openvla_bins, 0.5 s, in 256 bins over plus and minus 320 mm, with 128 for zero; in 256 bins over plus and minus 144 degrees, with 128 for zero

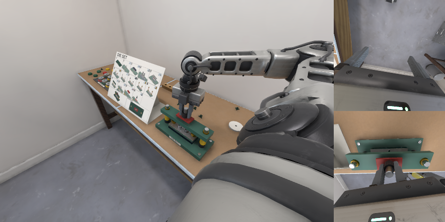R 78 10 521, 0 77 64, 84 35 -42, 25. L -424 53 132, 0 76 65, -70 46 -55, 110. Base. Head -46 40. Camera 1269, 0 -76 -64

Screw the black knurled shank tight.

128 124 124 128 128 128 85 128 128 128 128 128 128 255 128 128 128 128 128
